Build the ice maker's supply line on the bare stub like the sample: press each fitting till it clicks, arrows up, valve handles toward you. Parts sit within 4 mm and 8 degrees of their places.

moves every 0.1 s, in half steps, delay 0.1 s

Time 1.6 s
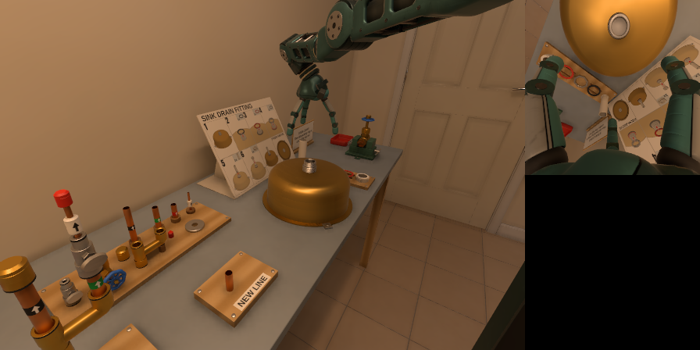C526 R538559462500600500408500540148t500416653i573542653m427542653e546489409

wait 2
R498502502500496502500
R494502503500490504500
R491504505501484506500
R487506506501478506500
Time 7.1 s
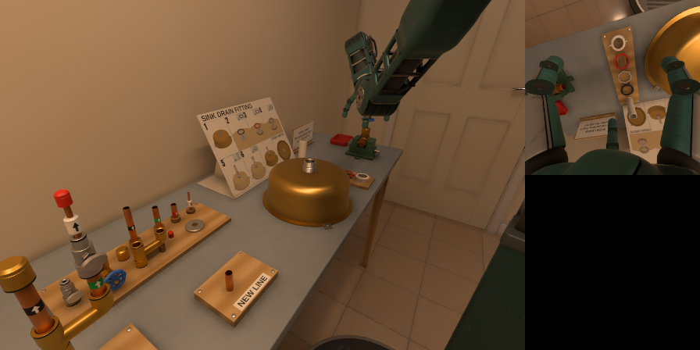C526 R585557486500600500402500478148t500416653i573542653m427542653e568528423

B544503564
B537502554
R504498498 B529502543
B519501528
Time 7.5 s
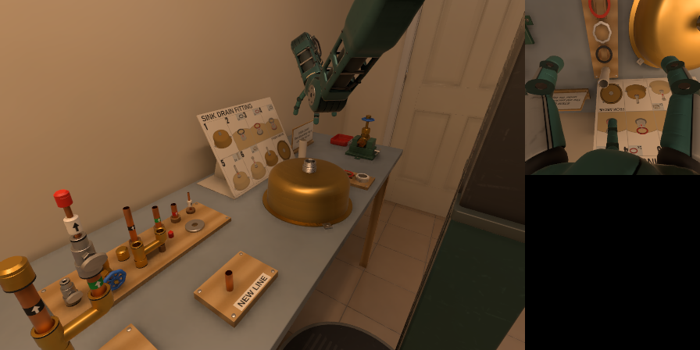C526 R544557497500600500408500460148t500416653i573542653m427542653e540528431

R508496497 B509501512
R510496499
hold
hold
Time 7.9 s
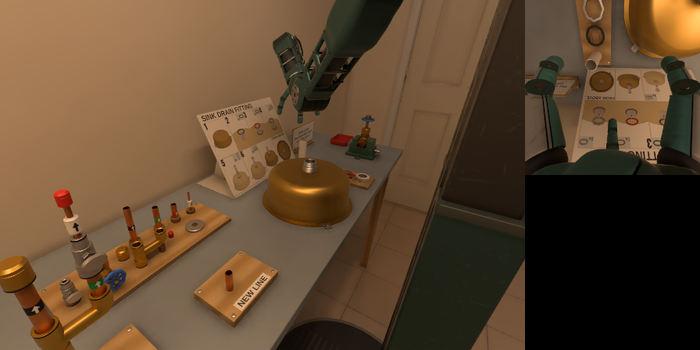C526 R534557498501600500410500456148t500416653i573542653m427542653e532528433

hold
hold
hold
R500500498
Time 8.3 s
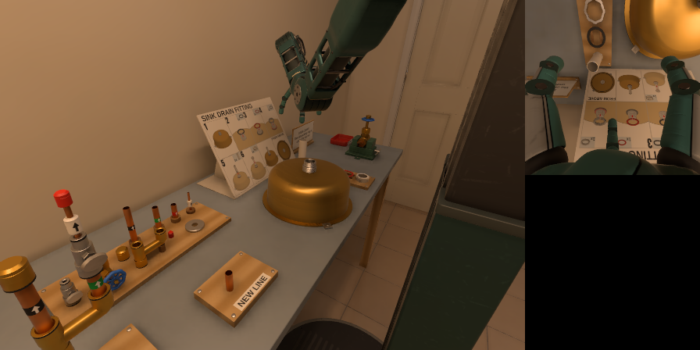C526 R534556498500600500410500456148t500416653i573542653m427542653e533528433

hold
hold
hold
R488504487500494500500t500505500i496498500m504498500 B500500500
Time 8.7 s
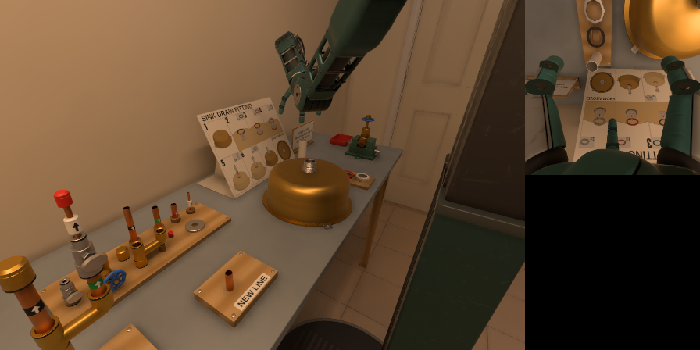C526 R534556498500600500410500456148t500416653i573542653m427542653e533528433

R477510470500488500500t500511500i491495500m509495500
R464518448500482500500t500511500i490494500m510494500
R460522430502478500500t500509500i491495500m509495500
R456526414502472502500t500506500i491495500m509495500
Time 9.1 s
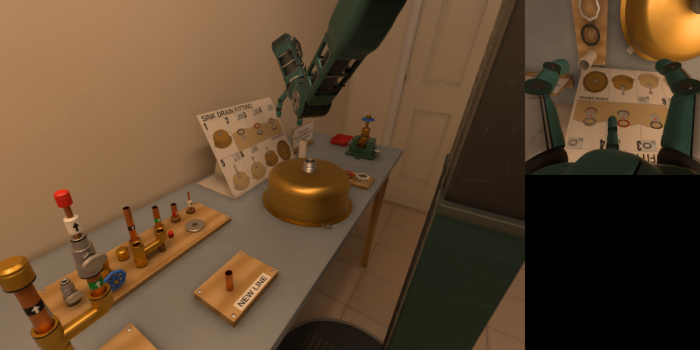C526 R530558493500600500414500449132t500426653i564537653m436537653e531532428

R457528404500470502500t500505500i491495500m509495500
R460528398500470500500t500505500i491495500m509495500
R464528397500472500500t500507500i491495500m509495500
R466530395500474500500t500508500i490495500m510494500
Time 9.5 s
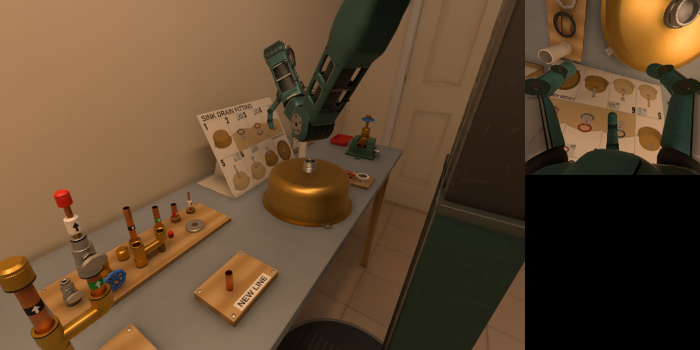C526 R521564474500600502426501433111t500433653i554531653m446531653e531543411

R466530395500474502500t500508500i490494500m510494500
R464530397500474502500t500508500i490494500m510494500
R462530398500474500500t500508500i496498500m504498500
R459532400500476500500t500508500i496497500m504497500
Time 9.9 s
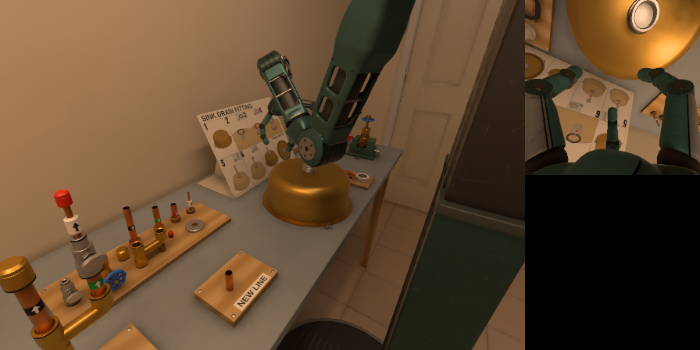C526 R514570452499600503440501420087t500443653i543525653m458525653e534551392

R453534403498478500500t500508500i497498500m503498500
R447536407498478502500t500503499i495497499m505497499
R442536412500480502500t500516497i478487494m522487494
R434538417500482502500t500504500i499500500m501500500
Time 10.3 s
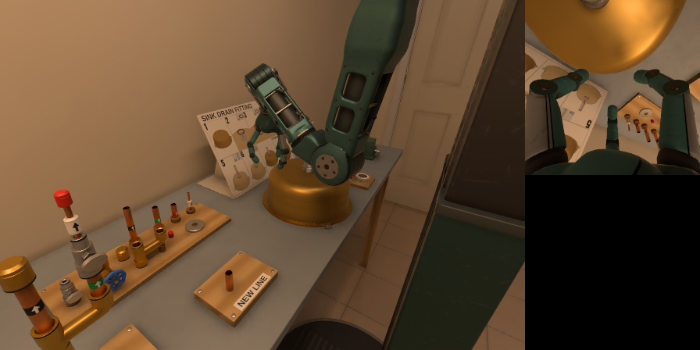C526 R505577432499600503454502411074t500452653i538522653m462522653e541554379

R427538420498484500500t500511499i491495498m509495498
R421540428498486500500t500496501i511506502m489506502
R414542435498490500500
R407542444496494500500
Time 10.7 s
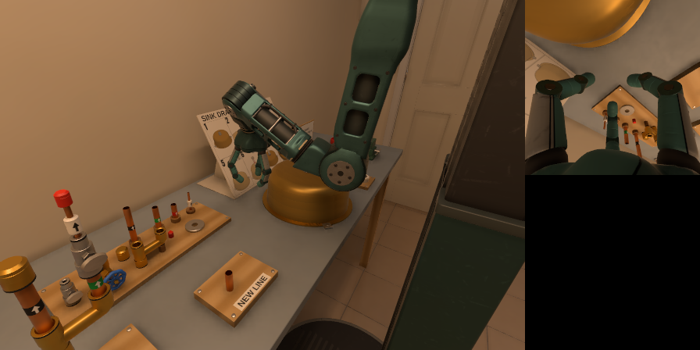C526 R491584416498600503465503406054t500462652i529517651m471517651e542554375

R404540450496496500500
R401542459
R401542465498502500500
R408540470496506498500
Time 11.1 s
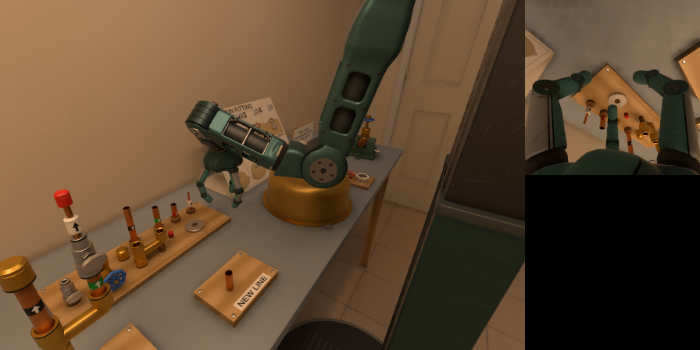C526 R472593405499600502469502405070t500457652i537522652m463522652e530552376

R421536477496506498500
R444532486
R467526492
R483516496
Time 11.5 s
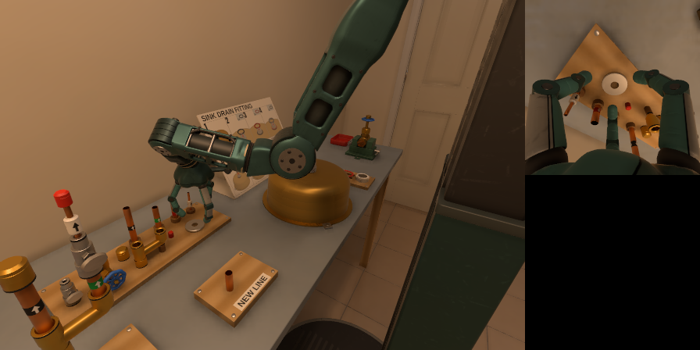C526 R455601400501600500465500406070t500457652i538522652m463522652e514547376

R494506499
hold
R500500500
hold
hold
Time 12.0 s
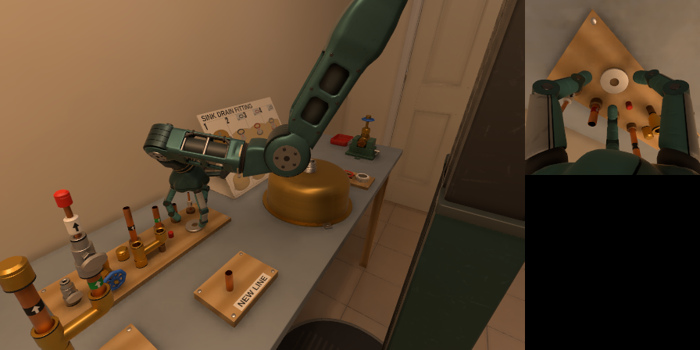C526 R453603399500600500465500406070t500457652i538522652m463522652e513547376

R500510498t500505500i496498500m504498500
R502518498
R502522498t500505500i496498500m504498500
R502522498t500505500i496498500m504498500
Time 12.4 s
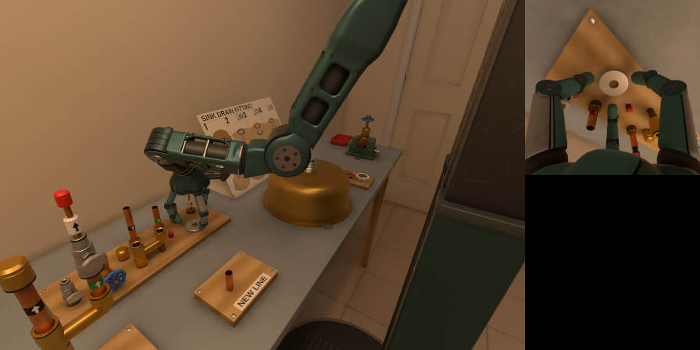C526 R453605399500600500465500406063t500461652i535520652m465520652e513547376

R500516498t500505500i496498500m504498500
R500512500t500505500i496498500m504498500
Rt500505500i496498500m504498500
Rt500505500i496498500m504498500
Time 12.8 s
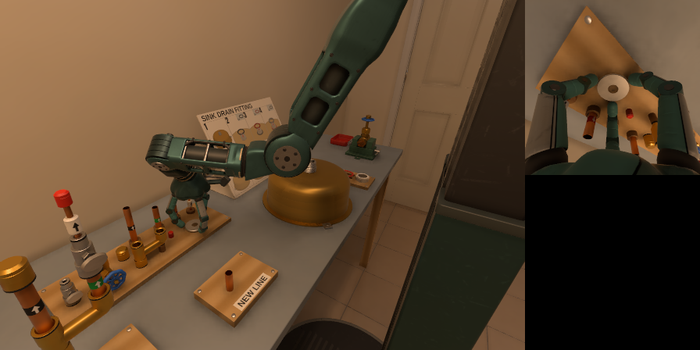C526 R453609399500600500465500406053t500467652i531518652m469518652e513547376

Rt500505500i496498500m504498500
Rt500505499i492496498m508496498
Rt500516493i478488490m522488490
Rt500527487i466481481m534481481
Rt500523490i472484485m528484485
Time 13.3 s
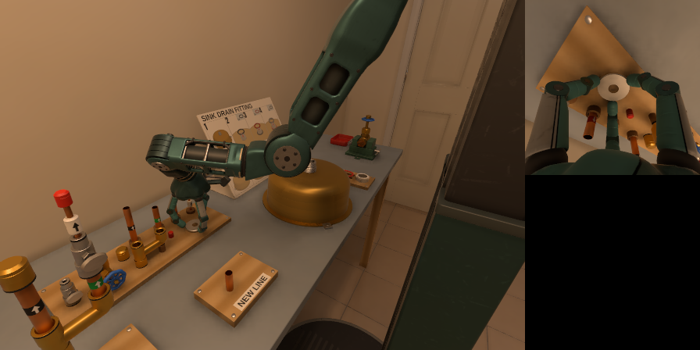C526 R453608399500600500465500406045t500470652i527516652m473516652e513547376

R502504500t500518492
R502500500t500519491i475485486m525485486
R500496500t500520490i474485485m526485485
R500490500i473484484m527484484
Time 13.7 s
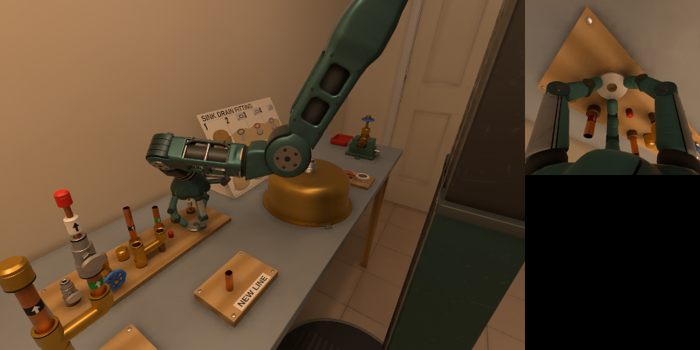C526 R453608399500600500465500406037t500474651i524514651m476514651e513547376

R502480496t500521489i472484483m528484483
R508470483500492500500
R517462468500480500500t500523489i470483482m530483482
R525462451500472500500t500524488i469482481m531482481
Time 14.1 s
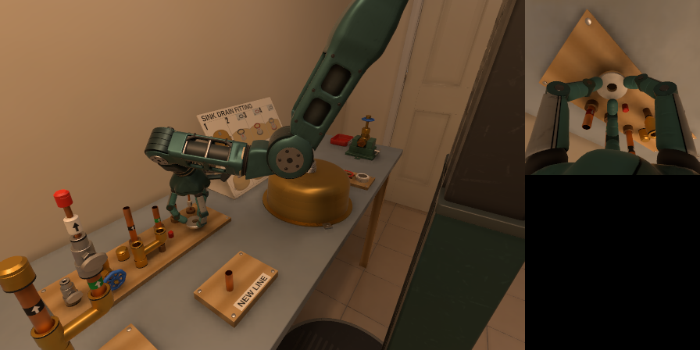C526 R454603397500600500469500405037t500474650i524514651m476514651e514547375

R529468440500466500500
R531474436500464500500
R533478436500462500500
R531480436500462500500
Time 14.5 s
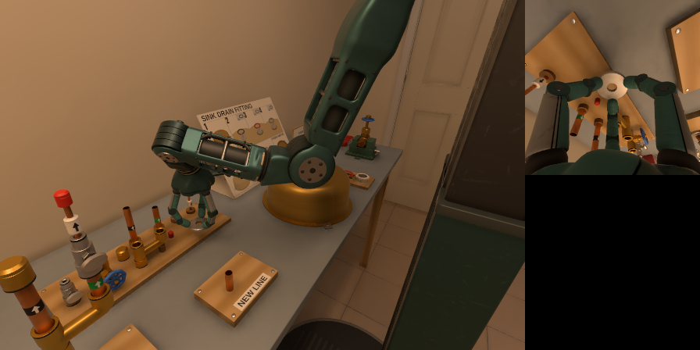C526 R460597385499600500492500400037t500474650i524514651m476514651e523550372

R531482436500462500500
R531484436498464498500
R531486436498464498500
R531486434500464500500
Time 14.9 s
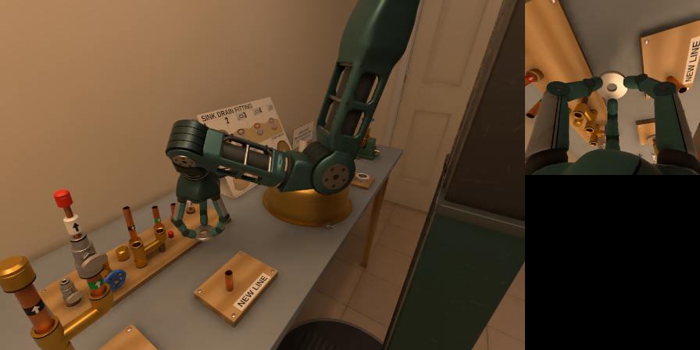C526 R467593371500600500519500402037t500474650i524514651m476514651e531553369

R531486436500462500500
R531488436498462500500
R531490436498462498500
R531492436500464498500
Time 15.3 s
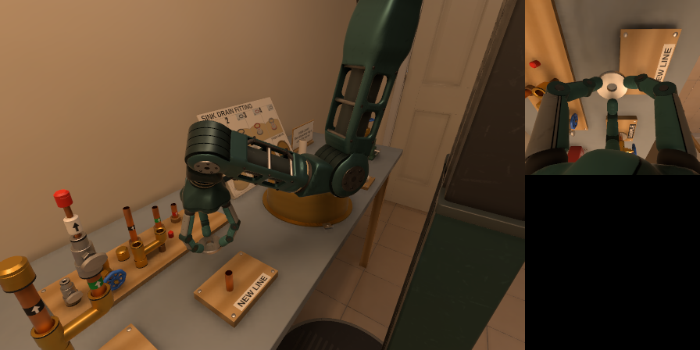C526 R473591358499600500545500410037t500474650i524514651m476514651e538553368

R531494436500464500500
R531496436498464500500
R529500440498466500500
R523504453498472498500
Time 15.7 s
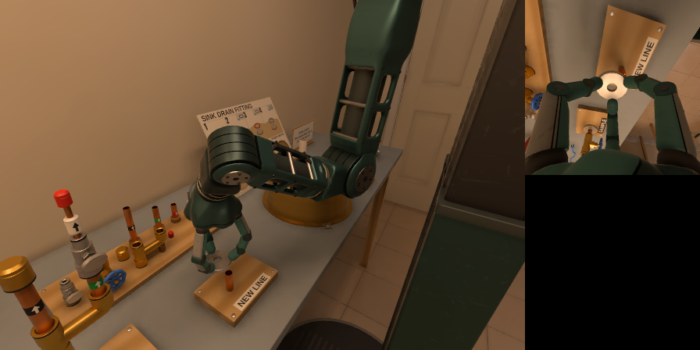C526 R479590345500600500566501425037t500474650i524514651m476514651e541554368

R517508468498480498500
R508508483500490500500
R503504492500496500500
hold
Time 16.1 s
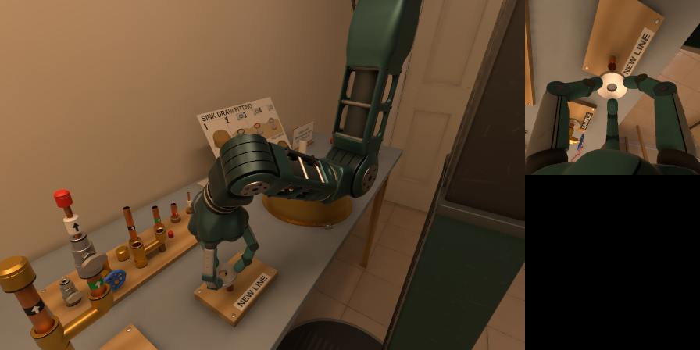C526 R482591339500600500575501434037t500474650i524514651m476514651e543554368

R500500500
hold
hold
R504506518498500500500
R508512535
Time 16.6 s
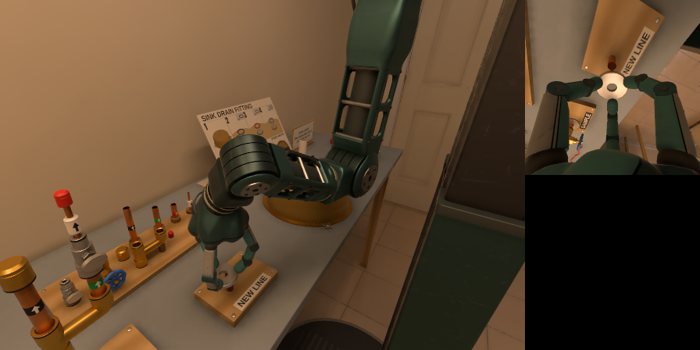C526 R482591339500600500575500434037t500474650i524514651m476514651e543554368

R508516537
R505516526
R501516512
R500518504
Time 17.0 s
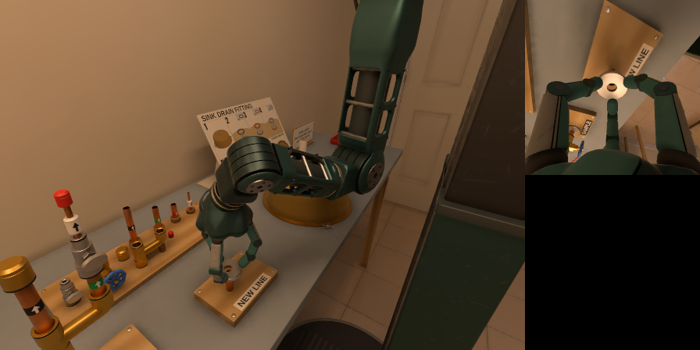C526 R484594345500600499575499434037t500474650i524514651m476514651e547554372

R500522500
R500528500
R500534500
R500536500
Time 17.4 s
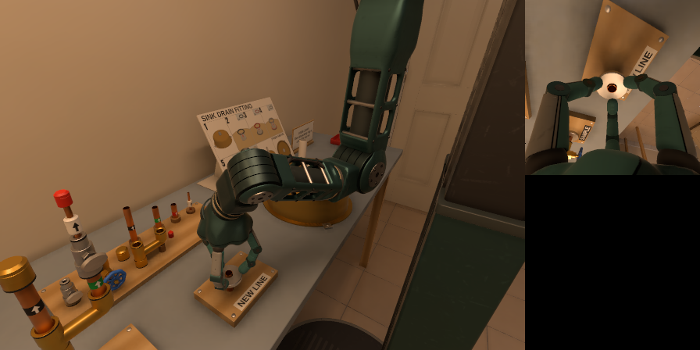C526 R484599345500600499575499434037t500474650i524514651m476514651e549554373

R500532500
R500526500
R500518500
R500512500
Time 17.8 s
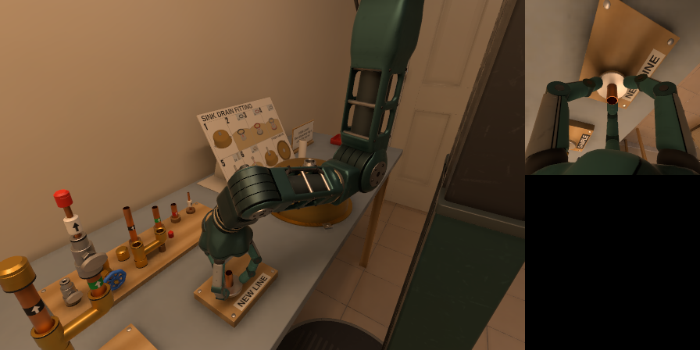C526 R484606345500600499575499434037t500474650i524514651m476514651e549554374

hold
hold
Rt500523489i470483481m530483481
R500498500t500516493i477487488m523487488
Rt500501499i494496497m506496497
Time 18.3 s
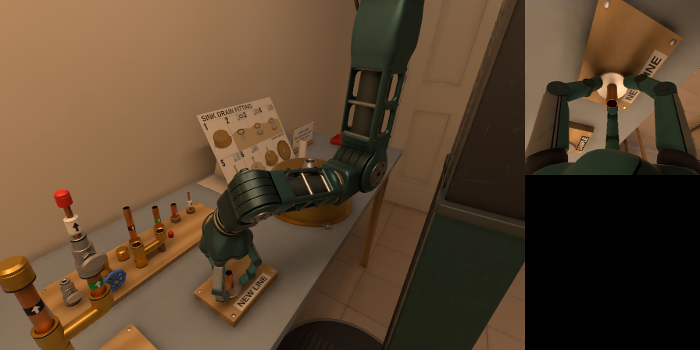C526 R484607345500600499575499434037t500474651i524514651m476514651e549554374

R500494500t500491502i506504501m494504501
R500490500t500489502i508505502m492505502
R500486500t500489502i510506502m490506502
R500478500t500496501i505503501m495503501
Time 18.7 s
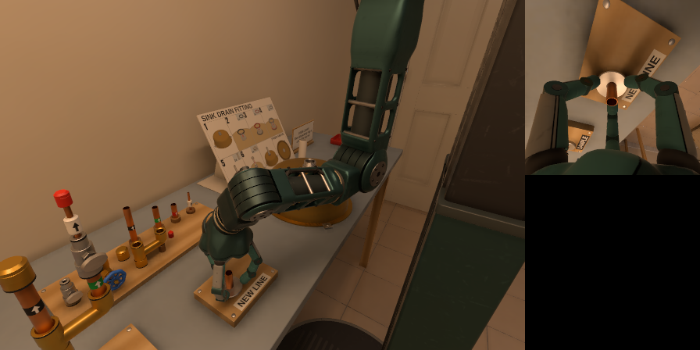C526 R484605345500600499575500434047t500467652i527516652m473516652e549554374

R500466500i501501500m499501500
R500444500t500501500
R496432500
R472442503
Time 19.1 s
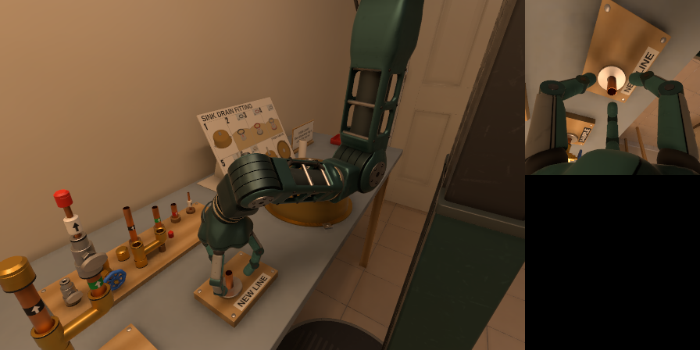C526 R484598345500600499575500434057t500463653i532518653m468518653e549554373

R444462504500498500500
R414478508502496500500
R396484510502494500500
R386488511500494500500
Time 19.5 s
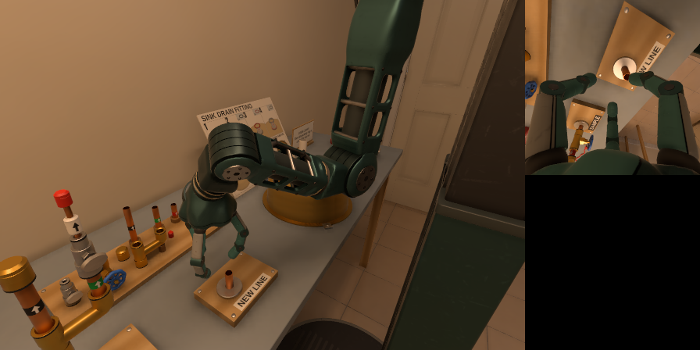C526 R474589346500600499576500435056t500464653i532518653m468518653e540554368

R385492511
R385494513500496502500
R385496513500494502500
R386498511500494502500
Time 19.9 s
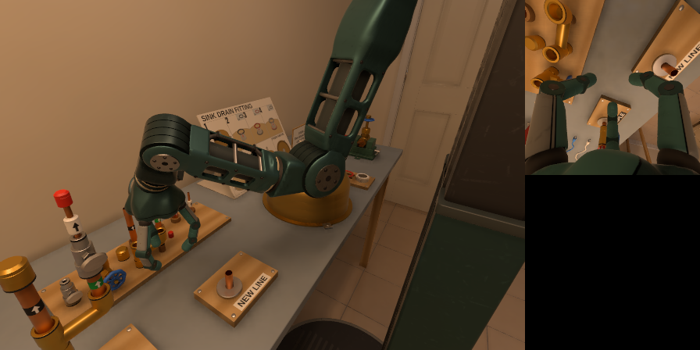C526 R450587349500600499578499437056t500464653i532518653m468518653e522550362

R386502509500496502500
R392506508500496502500
R404508509500496502500
R430512506500496502500
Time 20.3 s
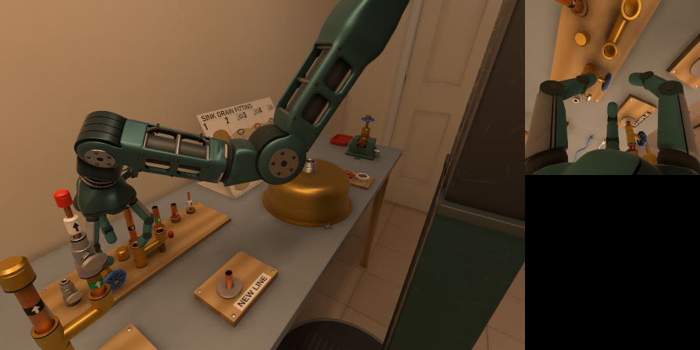C526 R427588351501600500580499440056t500464653i532518653m468518653e503541359

R456514503
R478512500
R490506501
hold
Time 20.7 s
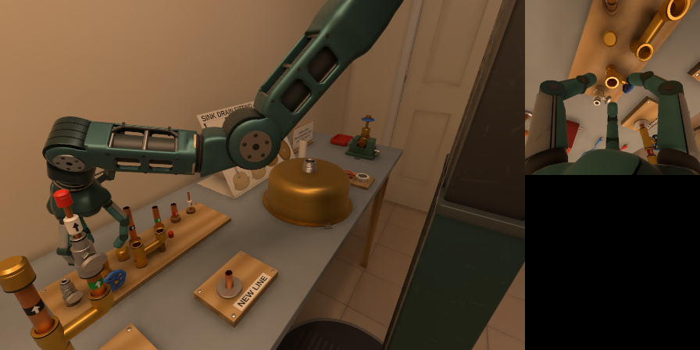C526 R416590352500600500581499442056t500464653i532518653m468518653e494534359

R500500500
hold
hold
R502516498t500505500i496497500m504497500
R504530498
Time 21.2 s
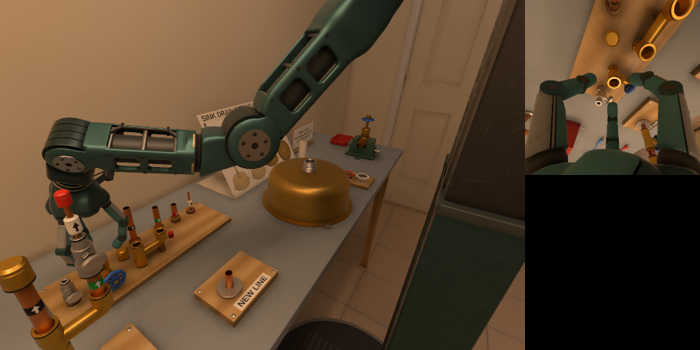C526 R416590352500600500581500442056t500464653i532518653m468518653e494534359

R504538498t500505500i496497500m504497500
R502532500t500505500i496497500m504497500
R500524500t500505500i496497500m504497500
R500516500t500505500i496497500m504497500
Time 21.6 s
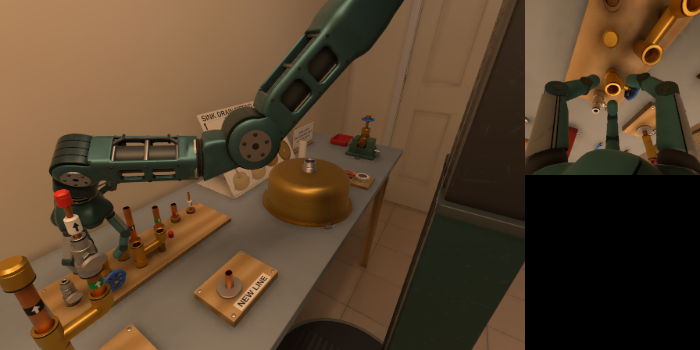C526 R416597352500600500581500442045t500470653i527516653m473516652e494534358

R500508500t500505500i496497500m504497500
Rt500505500i496497500m504497500
R500500500t500505500i496497500m504497500
Rt500505500i495497500m504497500
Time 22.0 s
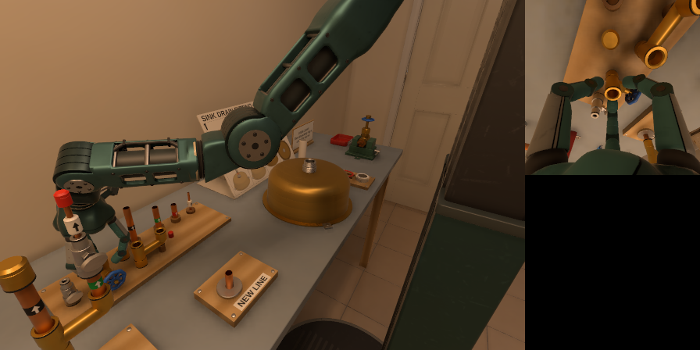C526 R416599352500600500581500442033t500477653i522513653m478513653e494534358

Rt500505500i495497500m504497500
Rt500505500i495497500m505497500
Rt500501500i498499500m501500500
Rt500515493i483490490m518490490
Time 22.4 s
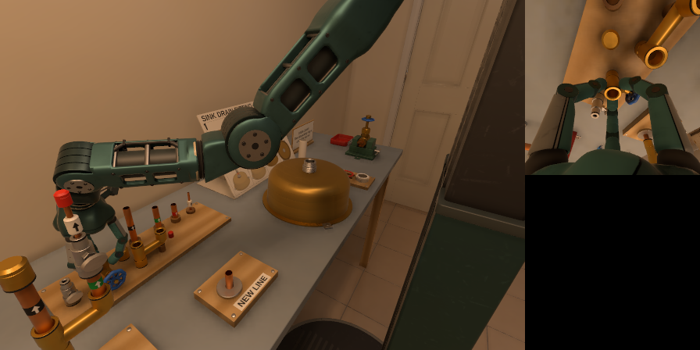C526 R416599352500600500581500442023t500481653i517510653m482510653e494534358

Rt500528482i467481474m533481474
Rt500537473i458476460m542476460
Rt500534475
Rt500532477i460477462
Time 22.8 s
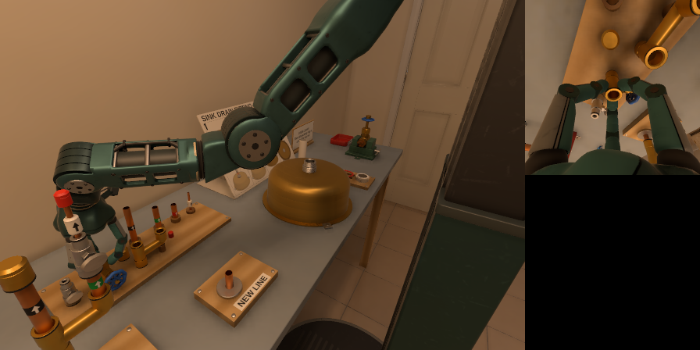C526 R416599352500600500581500442018t500485651i515509652m483510652e494534358

R500494500m542476460
R500486500t500531478i460477462
R500474500
R500464500
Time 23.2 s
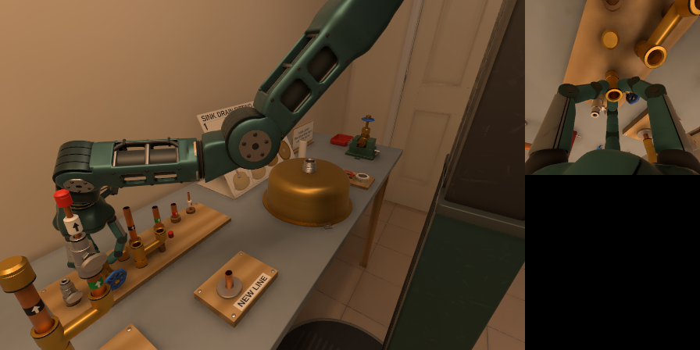C526 R416598352500600500581500442018t500485650i515509651m483510652e495534358

R500462500
R502468500
R502482500
R500492500
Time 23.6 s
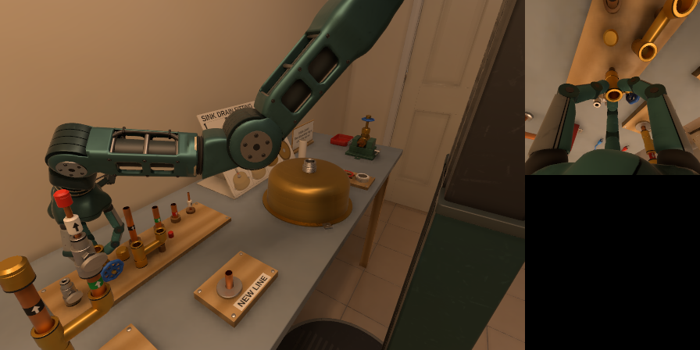C526 R416591352500600500581500442018t500485650i515509651m483510652e495534359

hold
hold
Ri459478462
R500490500t500531479i459478462e502492500
